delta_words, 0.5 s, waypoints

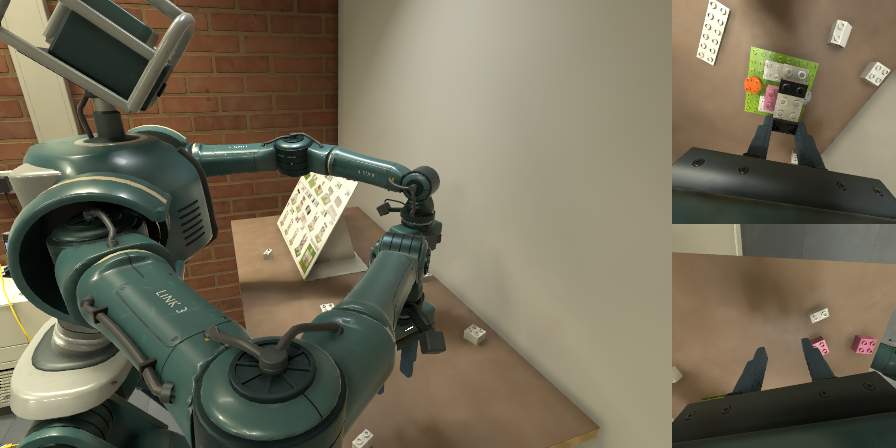R 88 436 425, 0 100 0, -83 0 -55, 48. L 167 413 689, 0 100 0, 83 0 55, 30. Base. Camera 1287, 0 39 92, 100 0 0

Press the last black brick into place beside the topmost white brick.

R right 0 tipaway 0 L up 1 tipleft 1 close 10 B499500500
